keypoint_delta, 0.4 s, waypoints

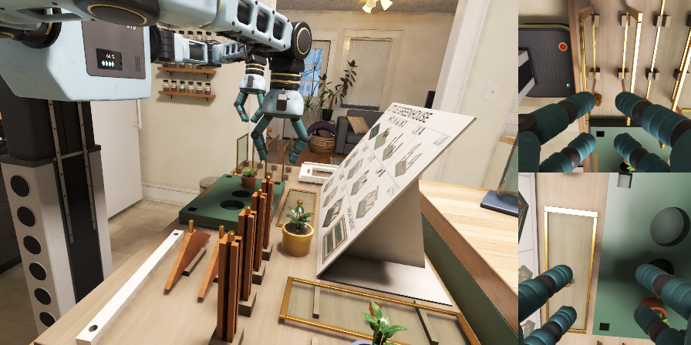R 51 137 577, 0 100 1, -99 0 11, 46, tips 18 -31 131, 19 31 131, -19 31 131, -19 -31 131. L -23 103 903, -4 98 -17, 97 0 -23, 14, tips 19 15 131, 19 -15 131, -19 -15 131, -19 15 131. Base. Camera 295, 2 30 95, 100 -7 0

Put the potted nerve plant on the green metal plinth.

R542500406486500566517501434t500494500i500507500m500506500r500493500 L500500500504500499496500501t500500500i500500500m500500500r500500500 B500500500
